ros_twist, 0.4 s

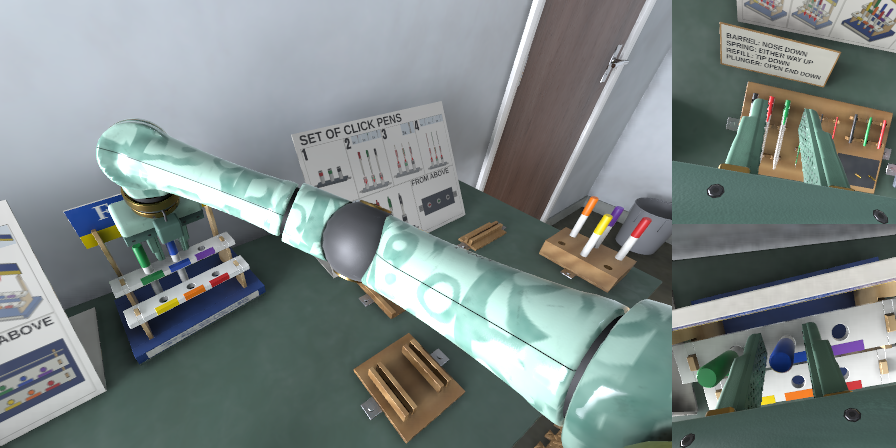R 696 -34 131, 33 4 -94, 13 -99 0, 30. L 416 443 242, 42 0 -91, 0 -100 0, 26. Base. Head -33 37. Camera 199 -48 484, 67 -44 -60, -55 -84 0

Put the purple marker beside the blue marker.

right_twist: {linear: {x: -0.015, y: -0.004, z: 0.056}, angular: {x: 0.00, y: 0.00, z: 0.00}}
right_gripper: {position: 0.030}
left_twist: {linear: {x: 0.000, y: 0.000, z: 0.000}, angular: {x: 0.00, y: 0.00, z: 0.00}}
left_gripper: {position: 0.026}
cmd_vel: {linear: {x: 0.000, y: 0.000}, angular: {z: 0.000}}
head: {pan: 0.00, tilt: 0.00}
